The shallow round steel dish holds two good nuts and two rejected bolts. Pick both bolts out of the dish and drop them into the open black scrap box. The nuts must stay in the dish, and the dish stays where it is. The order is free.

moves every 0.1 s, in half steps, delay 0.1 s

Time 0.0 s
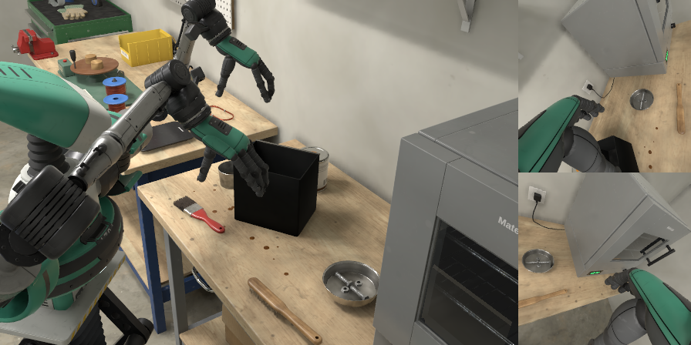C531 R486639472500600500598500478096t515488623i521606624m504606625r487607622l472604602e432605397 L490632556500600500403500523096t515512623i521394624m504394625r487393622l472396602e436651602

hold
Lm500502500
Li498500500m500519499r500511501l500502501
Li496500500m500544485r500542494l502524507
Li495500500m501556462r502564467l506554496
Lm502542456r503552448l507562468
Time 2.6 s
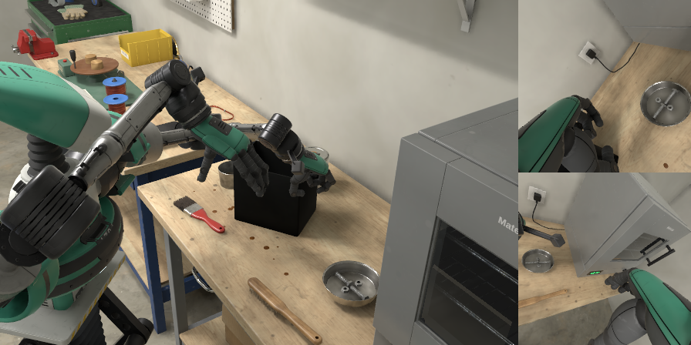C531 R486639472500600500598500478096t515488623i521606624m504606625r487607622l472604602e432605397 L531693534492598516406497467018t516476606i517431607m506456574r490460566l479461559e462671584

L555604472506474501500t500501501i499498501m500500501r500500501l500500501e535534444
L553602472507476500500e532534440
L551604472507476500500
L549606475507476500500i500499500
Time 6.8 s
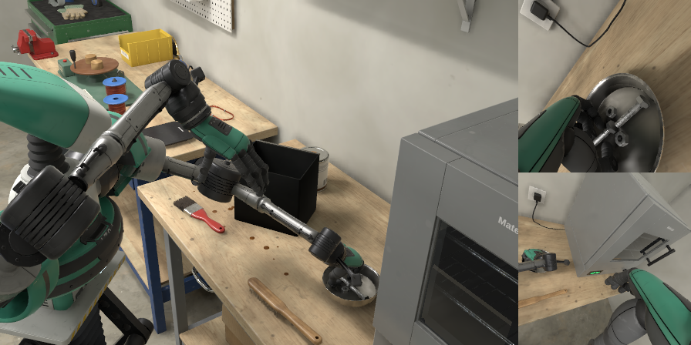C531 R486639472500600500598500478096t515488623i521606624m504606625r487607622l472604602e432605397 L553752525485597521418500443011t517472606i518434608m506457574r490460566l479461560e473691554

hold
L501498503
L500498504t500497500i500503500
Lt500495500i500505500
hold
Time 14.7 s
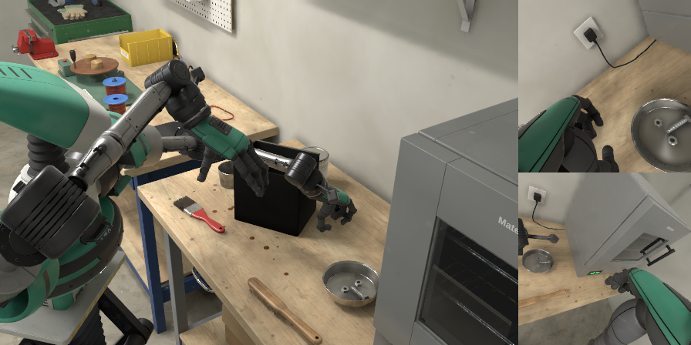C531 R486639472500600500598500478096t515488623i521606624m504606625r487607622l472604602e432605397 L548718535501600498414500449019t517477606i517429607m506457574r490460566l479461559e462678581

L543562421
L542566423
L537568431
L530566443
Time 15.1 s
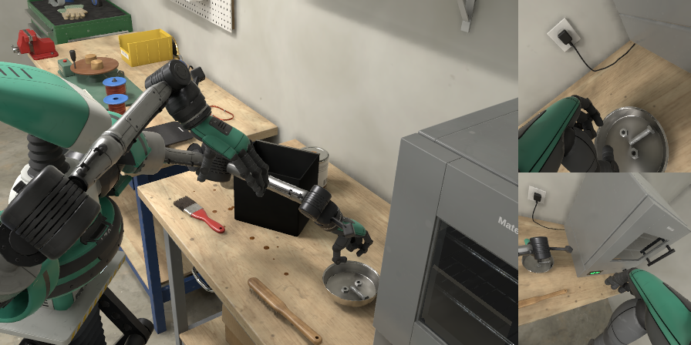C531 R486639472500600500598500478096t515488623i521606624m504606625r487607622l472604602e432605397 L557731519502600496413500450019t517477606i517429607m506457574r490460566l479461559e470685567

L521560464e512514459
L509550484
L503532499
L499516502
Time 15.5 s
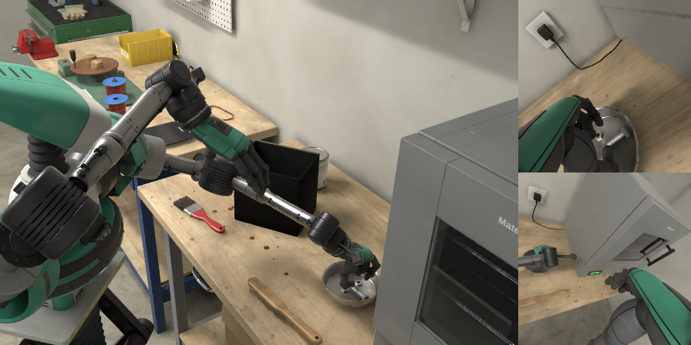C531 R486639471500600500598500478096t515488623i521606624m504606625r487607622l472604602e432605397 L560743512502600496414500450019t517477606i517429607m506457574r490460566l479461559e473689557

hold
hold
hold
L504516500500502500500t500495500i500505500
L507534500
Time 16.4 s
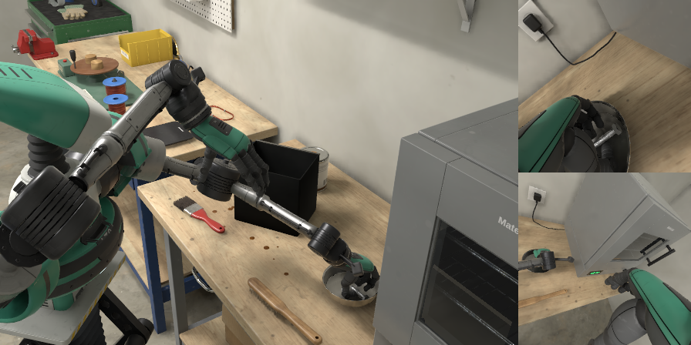C531 R486639472500600500598500478096t515488623i521606624m504606625r487607622l472604602e432605397 L562750512502600495413499451014t517473606i517433607m506457574r490460566l478461559e472691555

Lt500499500i500504500m500500499r500500499l500500499
Lt501500500i500501500m500499500r500500499l500500501
Lt501497499i501502499m500500499l500500499
Lt500496500i500503500m500500501r500500501l500500501
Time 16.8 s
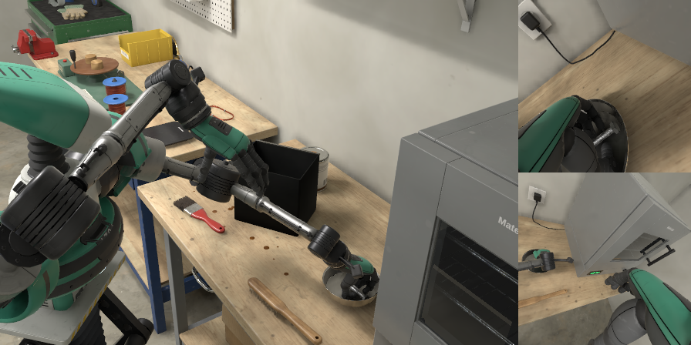C531 R486639472500600500598500478096t515488623i521606624m504606625r487607622l472604602e432605397 L562752512502600495413499452012t517473606i518436607m507457573r490460565l479461559e472692555

Li500504501
Lt500497501i500504501
Lt500497500i500504500
Li501505500
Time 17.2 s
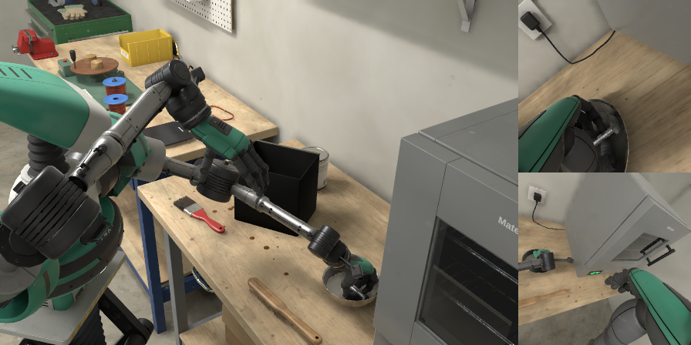C531 R486639472500600500598500478096t515488623i521606624m504606625r487607622l472604602e432605397 L562752512502600495413499451006t517469606i518439608m507457574r490460566l478461560e472692555

Lt500497500i500505500
Lt500497500i500505500
Lt500497500i500503500
Lt500500499i500502499
Lt501498498i501504497m500500497r500500497l501500498
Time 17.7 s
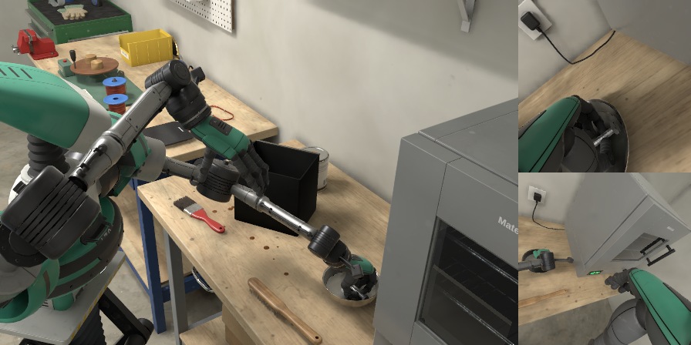C531 R486639472500600500598500478096t515488623i521606624m504606625r487607622l472604602e432605397 L562752512502600495413499451000t517465607i518444609m507457574r490460566l478461560e472692555

L500496500t501497498
L498486499t501495498i501505498m500500497r500500497l501500497
L498466499m500500497r500500497l501500497
L499446502m500500497r500500497
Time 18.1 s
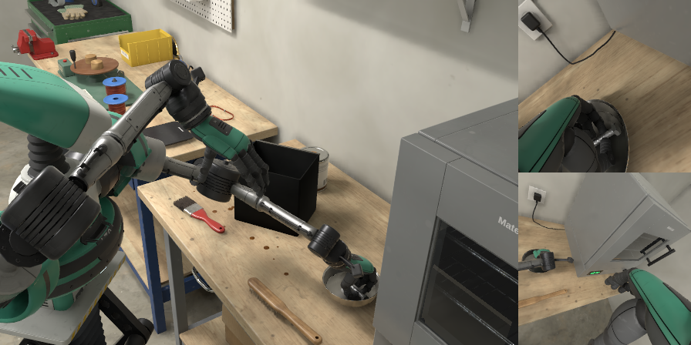C531 R486639472500600500598500478096t515488623i521606624m504606625r487607622l472604602e432605397 L562751512502600495413499451000t517465606i519445607m507457571r490460563l479461558e472692555

L499426502t501495498i501505498m500500497r500500497l500500498
L499412502m500500497r500500497l500500498
L498424499e509470512
L500458500t500495498m500500497r500499497l500499498
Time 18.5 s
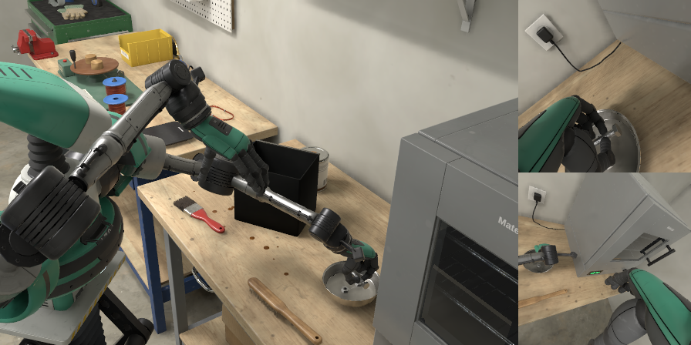C531 R486639472500600500598500478096t515488623i521606624m504606625r487607622l472604602e432605397 L562738512502600495413500451000t518465606i519446608m507457568r490460560l479461555e473688558

hold
Lm500500497l500499498
L500500500500502500500
Lt501495498m500499498r499499499l500499499
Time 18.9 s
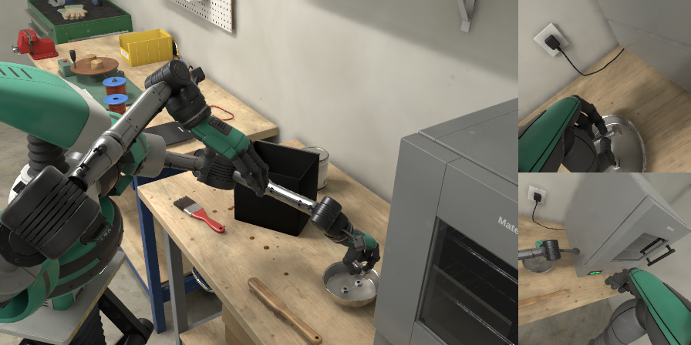C531 R486639472500600500598500478096t515488623i521606624m504606625r487607622l472604602e432605397 L562733512502600495413499451000t517465606i519446608m507456565r491459557l479460552e474685559

hold
L497494501
L491474511m500499500r500499499l500499499
L484450528
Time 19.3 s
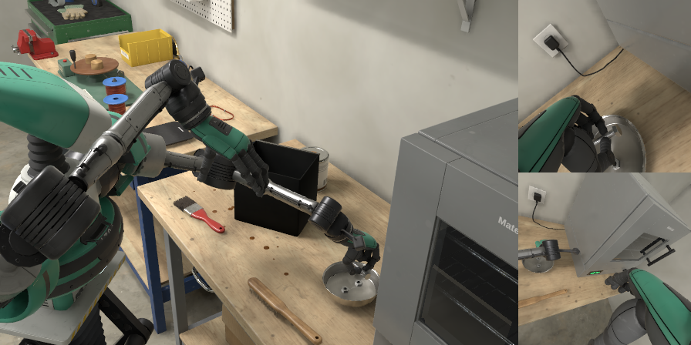C531 R486639472500600500598500478096t515488623i521606624m504606625r487607622l472604602e432605397 L562733512502600495412499452000t517465606i519446608m507456563r490458557l478459551e474685559

L473430551
L462424570
L454426584
L449430589
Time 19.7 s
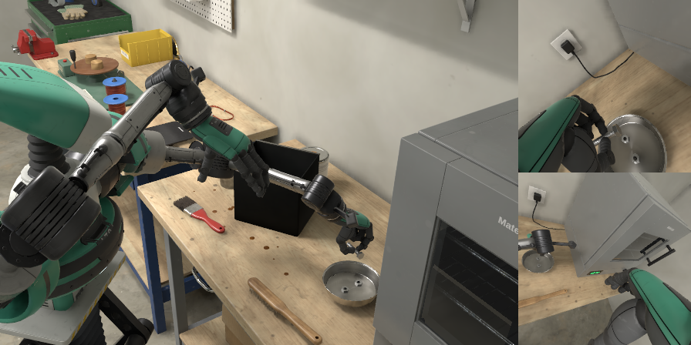C531 R486639471500600500598500478096t515488623i521606624m504606625r487607622l472604602e432605397 L557720521503600495412500452000t517465606i519446608m507455563r490458556l478458551e470682569

L448436590
L449440593502500501500
L447444596e434448575
L446448598
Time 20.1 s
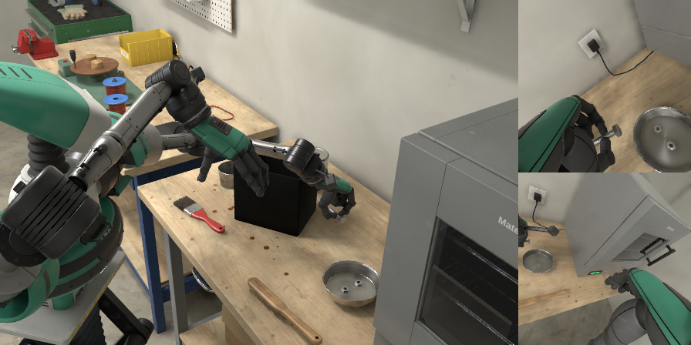C531 R486639472500600500598500478096t515488623i521606624m504606625r487607622l472604602e432605397 L547707539503600495412500452000t517465606i519446608m507455563r490458556l478458551e460675585

L445452600
L445458600
L444462602
L444468602
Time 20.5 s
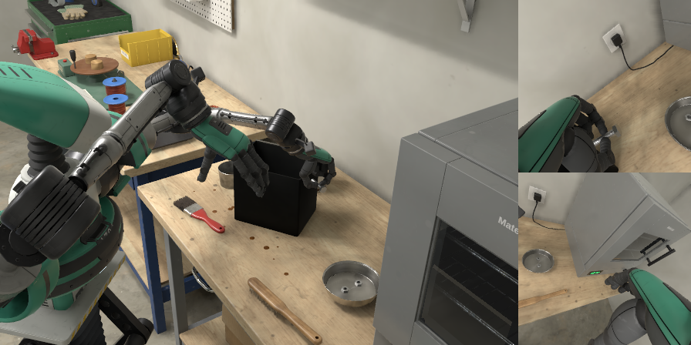C531 R486639472500600500598500478096t515488623i521606624m504606625r487607622l472604602e432605397 L536697559503600495412500452000t517465606i519446608m507455563r490458556l478458551e444663598

L442478601499500502500
L441486602e397426515
L442498605e401434503
L445510604e410446497
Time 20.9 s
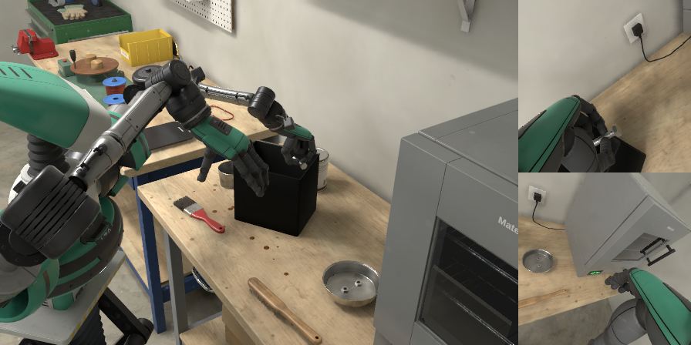C531 R486639472500600500598500478096t515488623i521606624m504606625r487607622l472604602e432605397 L524692579503600495412500452000t517465606i519446608m507455563r490458556l478458551e423646604

L450526591
L459530576
L471534555
L482530536
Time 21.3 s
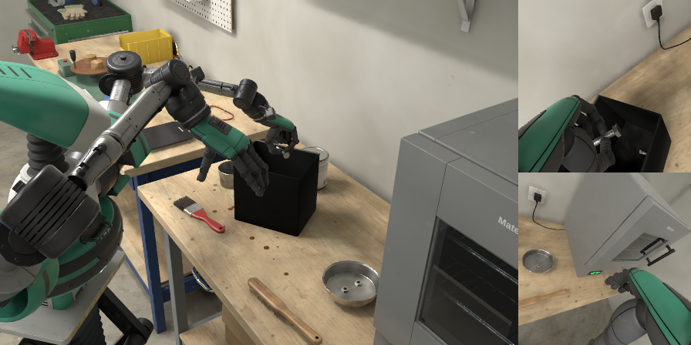C531 R486639472500600500598500478096t515488623i521606624m504606625r487607622l472604602e432605397 L514696598503600495412500452000t517465606i519446608m507455563r490458556l478458551e408637603

L492518518
hold
hold
hold
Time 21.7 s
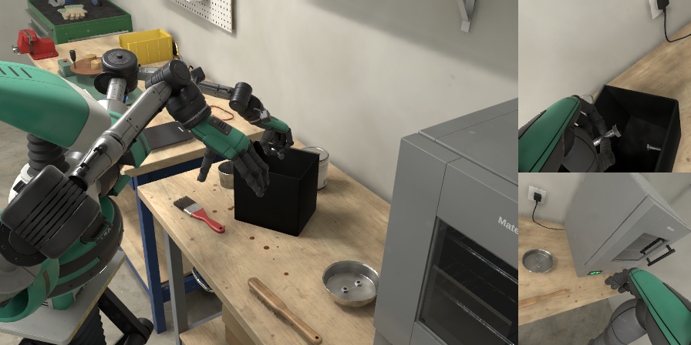C531 R486639472500600500598500478096t515488623i521606624m504606625r487607622l472604602e432605397 L512700603503600495412500452000t517465606i519446608m507455563r490458556l478458551e405636603

hold
hold
L499498497
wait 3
L500500500t500498499i500503498
Lt501500500i500501500
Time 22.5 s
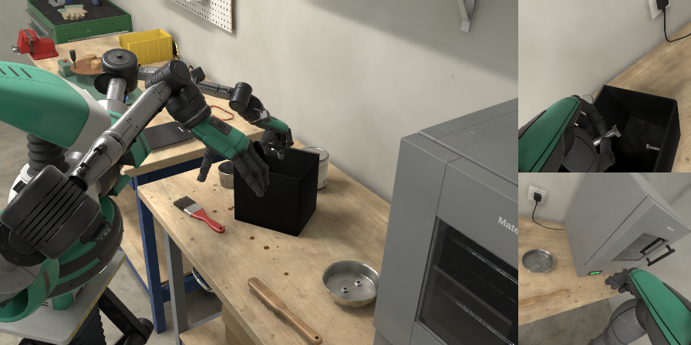C531 R486639472500600500598500478096t515488623i521606624m504606625r487607622l472604602e432605397 L511700603503600495412500452000t517465606i519446608m507455563r490458556l478458551e405636603

Lt500501500i500499500
Lt500502500i500498500
Lt500503500i500497499
Lt500504500i500494500m500501502r500501502l500501501
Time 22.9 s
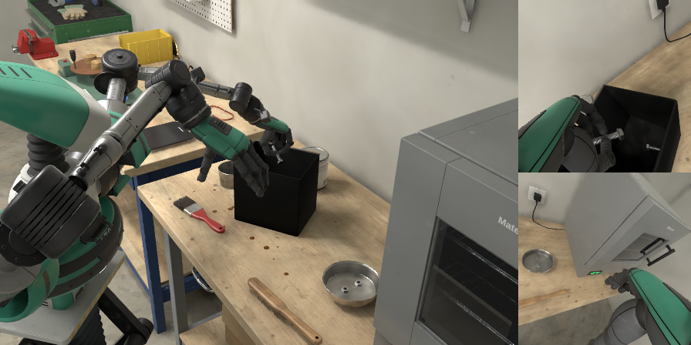C531 R486639472500600500598500478096t515488623i521606624m504606625r487607622l472604602e432605397 L511700603503600495412500452002t518466606i519445608m507455563r490458556l478458551e405636603

Li499493500m500501505r500503503
Lt500501500i499495500m500500506r500501506l501502505
Lt500499500m500500506r500501504l501501503
Lm500500506r500500503l501501506
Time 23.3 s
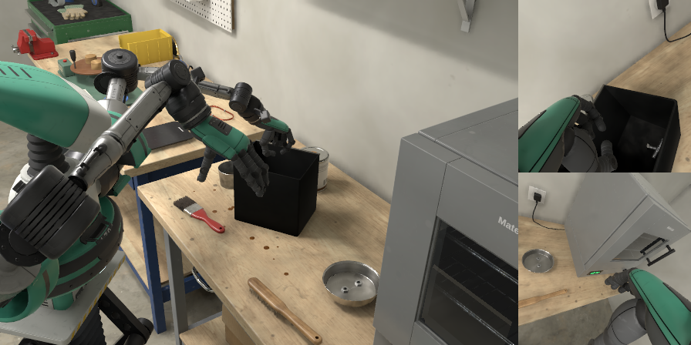C531 R486639472500600500598500478096t515488623i521606624m504606625r487607622l472604602e432605397 L511700603503600495412500452008t518470606i518438608m507456567r490460559l478459552e405636603

L497486498t499505501i499494500r500500502
L493464496t499511500i499489499m499501503r500500502l500501504
L484442488t497513500i498487499r500500502l500500502
L471430479t498509500r500500502
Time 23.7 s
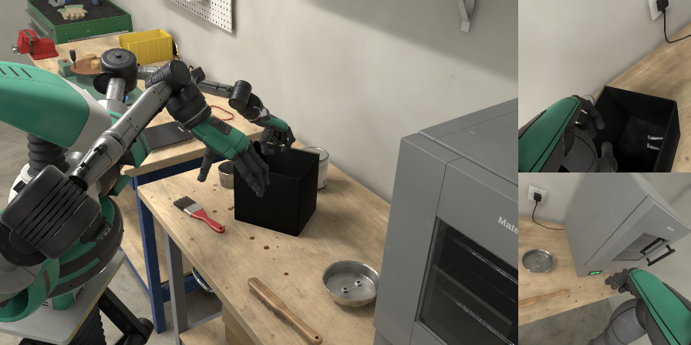C531 R486639472500600500598500478096t515488623i521606624m504606625r487607622l472604602e432605397 L511698603503600495412500452012t517472607i518434608m507456573r490460562l479460558e404636602

L460430470t500505500m500500501r500500502
L451434465r500500502
L451446465
L455458470
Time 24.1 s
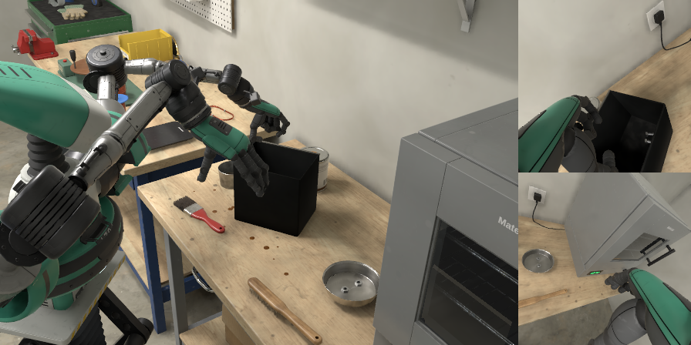C531 R486639472500600500598500478096t515488623i521606624m504606625r487607622l472604602e432605397 L504684597503600495413500451028t516483607i516423607m506457574r490460565l478460559e396632600

L469474478
L485488489
hold
hold
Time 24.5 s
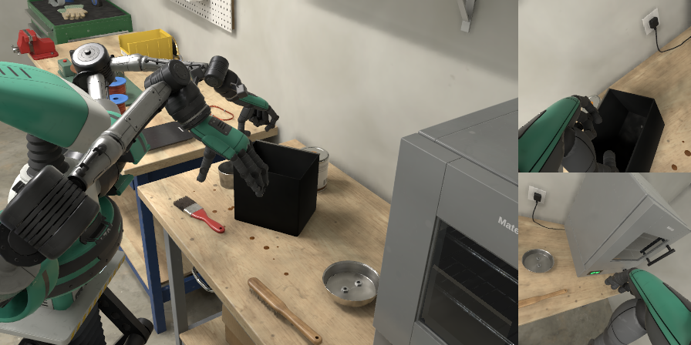C531 R486639471500600500598500478096t515488623i521606624m504606625r487607622l472604602e432605397 L497677592503600495413501451029t516483607i516423607m506457574r490460566l478460559e390631598

L500500500
hold
hold
hold
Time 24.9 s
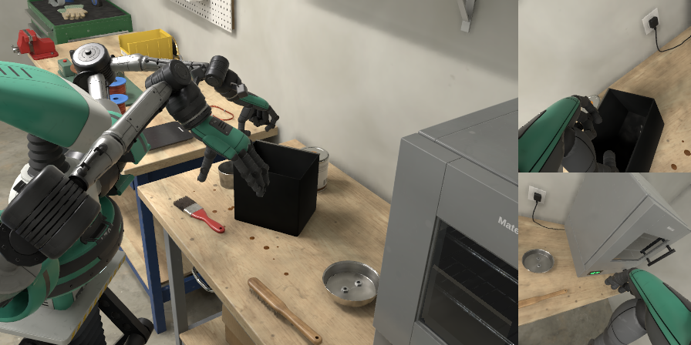C531 R486639472500600500598500478096t515488623i521606624m504606625r487607622l472604602e432605397 L497677593503600495413500451029t516483607i516423607m506457574r490460566l478460559e390631598

hold
hold
hold
hold
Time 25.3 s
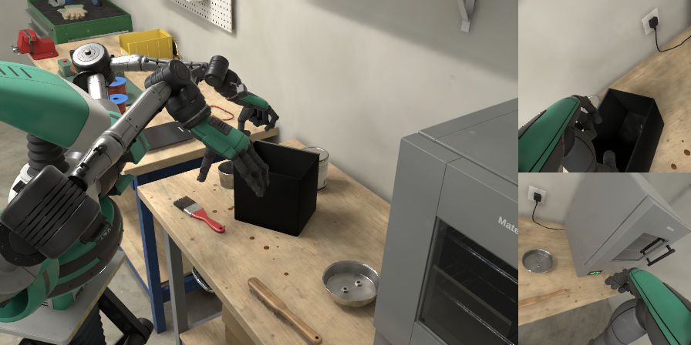C531 R486639472500600500598500478096t515488623i521606624m504606625r487607622l472604602e432605397 L497677592503600495413500451029t516483607i516423607m506457574r490460566l478460559e390631598

hold
hold
hold
hold
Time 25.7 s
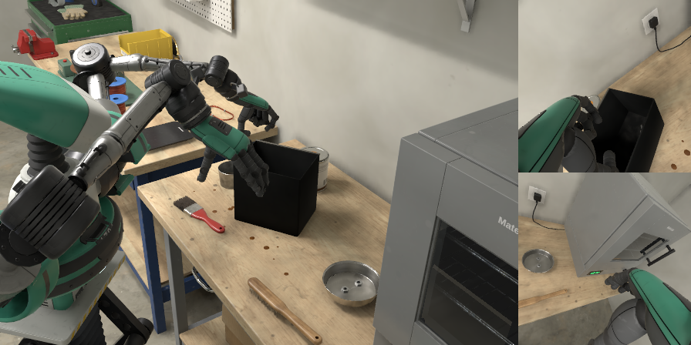C531 R486639472500600500598500478096t515488623i521606624m504606625r487607622l472604602e432605397 L497677592503600495413500451029t516483607i516423607m506457574r490460566l478460559e390631598

done
